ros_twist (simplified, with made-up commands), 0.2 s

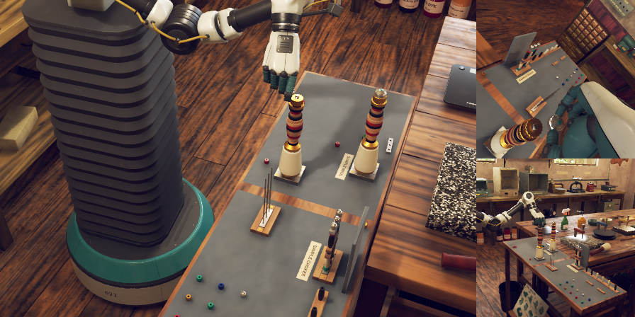R 578 -279 1116, 0 0 -100, 18 -98 0, 11, tips 18 29 107, 18 64 108, 6 45 63, -10 43 56, -22 42 51. Base. Camera 778 -1330 1895, -21 71 -67, 96 29 1

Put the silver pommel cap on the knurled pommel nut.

twist: {linear: {x: 0.056, y: 0.050, z: -0.005}, angular: {x: 0.00, y: 0.00, z: 0.00}}
gripper: {position: 0.000}
thumb: {thumb_x: 0.000, thumb_y: 0.000, thumb_z: 0.000}
index: {index_x: 0.000, index_y: 0.000, index_z: 0.000}
middle: {middle_x: 0.000, middle_y: 0.000, middle_z: 0.000}
ring: {ring_x: 0.000, ring_y: 0.000, ring_z: 0.000}
little: {little_x: 0.000, little_y: 0.000, little_z: 0.000}
cmd_vel: {linear: {x: 0.000, y: 0.000}, angular: {z: 0.00}}
